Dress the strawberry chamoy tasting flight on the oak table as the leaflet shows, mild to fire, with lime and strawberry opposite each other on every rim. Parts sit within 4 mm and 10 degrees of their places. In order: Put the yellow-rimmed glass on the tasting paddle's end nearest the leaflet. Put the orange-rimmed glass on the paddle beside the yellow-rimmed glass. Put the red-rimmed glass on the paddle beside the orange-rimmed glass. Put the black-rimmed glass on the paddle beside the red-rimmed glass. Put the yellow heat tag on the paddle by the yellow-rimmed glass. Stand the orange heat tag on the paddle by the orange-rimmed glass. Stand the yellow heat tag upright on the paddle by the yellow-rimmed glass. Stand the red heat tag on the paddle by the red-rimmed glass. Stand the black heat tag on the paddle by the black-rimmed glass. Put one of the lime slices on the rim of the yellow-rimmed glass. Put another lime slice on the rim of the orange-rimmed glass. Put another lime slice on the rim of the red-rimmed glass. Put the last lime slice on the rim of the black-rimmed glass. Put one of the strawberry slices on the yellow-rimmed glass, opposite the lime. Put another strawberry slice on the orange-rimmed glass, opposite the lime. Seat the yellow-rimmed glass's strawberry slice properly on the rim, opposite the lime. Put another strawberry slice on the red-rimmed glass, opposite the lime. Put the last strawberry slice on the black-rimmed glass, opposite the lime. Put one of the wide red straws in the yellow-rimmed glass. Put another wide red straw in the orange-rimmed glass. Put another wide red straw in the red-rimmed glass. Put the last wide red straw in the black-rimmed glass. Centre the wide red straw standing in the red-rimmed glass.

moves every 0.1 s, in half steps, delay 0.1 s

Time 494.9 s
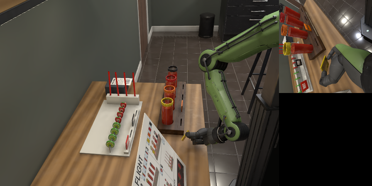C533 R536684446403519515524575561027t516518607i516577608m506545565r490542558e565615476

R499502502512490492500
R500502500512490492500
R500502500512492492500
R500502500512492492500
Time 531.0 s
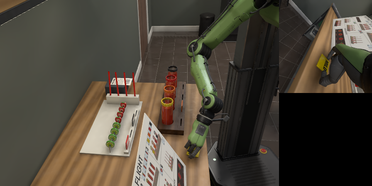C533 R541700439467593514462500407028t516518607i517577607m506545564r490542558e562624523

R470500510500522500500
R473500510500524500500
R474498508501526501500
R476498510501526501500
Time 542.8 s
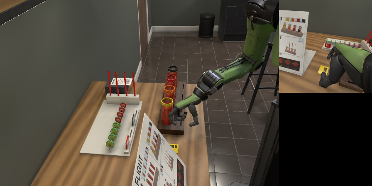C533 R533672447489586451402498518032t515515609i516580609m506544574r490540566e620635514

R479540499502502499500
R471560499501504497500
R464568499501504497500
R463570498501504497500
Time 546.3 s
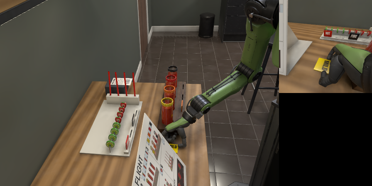C533 R523701446488586450403500522028t517518607i516577607m506544570r490540562e614642502

Rm500500497r500500497
hold
Rm500500497r500501498
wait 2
Rm500501499r500501499
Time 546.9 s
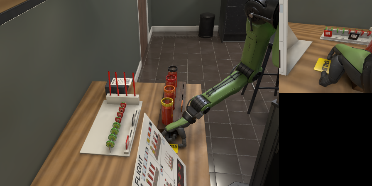C533 R523701446488586450403500523028t517518607i517577608m506544565r490541559e614642502

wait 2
R500498500
R500494500
R499490498
R499490498
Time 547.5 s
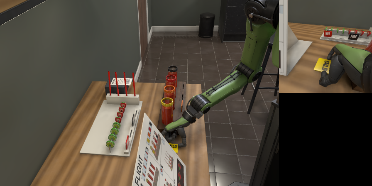C533 R523700446489586450403500523028t516518607i516577608m506545565r490542558e614642502

R500488500
R500486500500500500500
hold
hold
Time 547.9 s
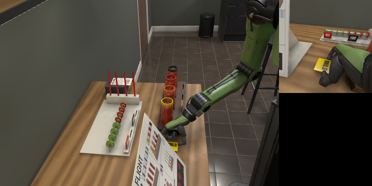C533 R523698446488586450403500523028t516518607i516577608m506545565r490542558e614641503

hold
R503498501503498501500
R507498501504494503500
R508498503504492505500
R509500505506492504500
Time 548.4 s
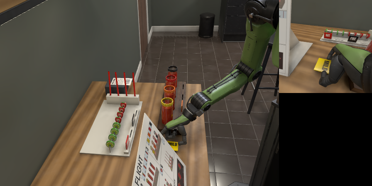C533 R524697446489587452402498520028t516518607i516577608m506545565r490542558e615641503

R510498506506492504500
R513498505507490506500
R516496506508486507500
R517496507511484508500
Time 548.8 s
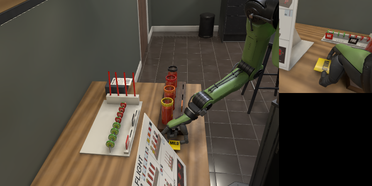C533 R526697447489589455401494513028t516518607i516577608m506545565r490542558e617640505

R518494509511484510500
R520494508511482510500
R520494510514482511500
R522494509514480511500
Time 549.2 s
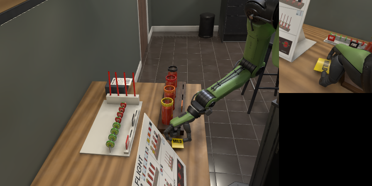C533 R529696450487591461401486501028t516518607i516577608m506545565r490542558e620638509

R523492511515478513500
R523492511516478515500
R523492511518478514500
R523494511518478514500
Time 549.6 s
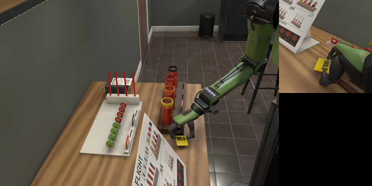C533 R533695452484594468403479486028t516518607i516577608m506545565r490542558e623636512

R521494512518478514500
R519492513516478515500
R519492513516478515500
R518494514518478514500
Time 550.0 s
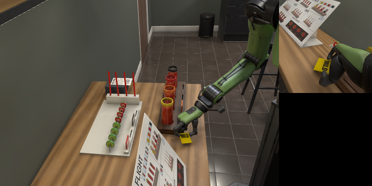C533 R538693455478595478410472466028t516518607i516577608m506545565r490542558e626632517

R518494514518478514500
R515494513518478514500
R513496514518480514500
R513496514518480514500
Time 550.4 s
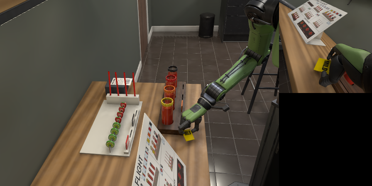C533 R540692458472595486419469451028t516518607i516577608m506545565r490542558e628629520

R510496513518478514500
R510496513518478516500
R509496514518480516500
R507498514518480514500
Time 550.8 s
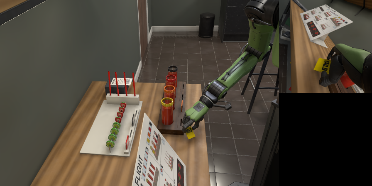C533 R542691461464593493431468435028t516518607i516577608m506545565r490542558e629627523

R505498515518480516500
R505498515518480516500
R505498515518480516500
R504500513518480516500
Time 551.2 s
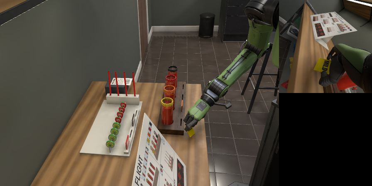C533 R543691464454589499445471422028t516518607i516577608m506545565r490542558e629624526

R502500514518480516500
R501502515520482515500
R501502515520482515500
R501502515518482514500
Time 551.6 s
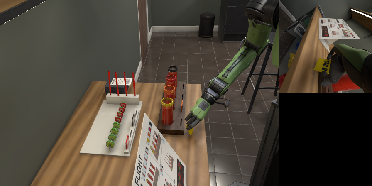C533 R543691467444583504459477412028t516518607i516577608m506545565r490542558e628621529

R500502513517484512500
R499502512515486513500
R499504512514486511500
R499504512513488509500
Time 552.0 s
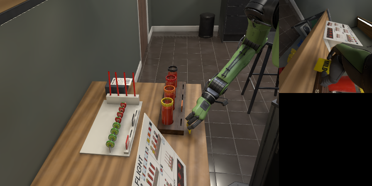C533 R543691470436577507472485405028t516518607i516577608m506545565r490542558e628620531

R498502510511490510500
R500502509511490508500
R501502506510492506500
R500500504507494506500
